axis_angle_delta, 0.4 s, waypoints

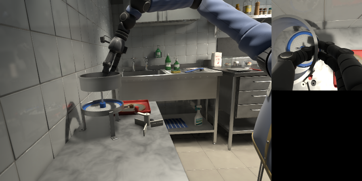R 779 -75 1058, 36 27 -89, 32 -93 -15, 0, tips 0 -10 176, 15 7 178, -15 10 177. Camera 345 583 1147, 39 -89 -22, -92 -39 -5

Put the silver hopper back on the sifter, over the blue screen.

position: 0.1 -0.2 -5.0; rotation: 0.72 -0.08 -0.69 0.3; thumb: 0.0 3.3 -2.1; index: 0.0 -2.7 -1.5; middle: 0.0 -2.6 -1.4
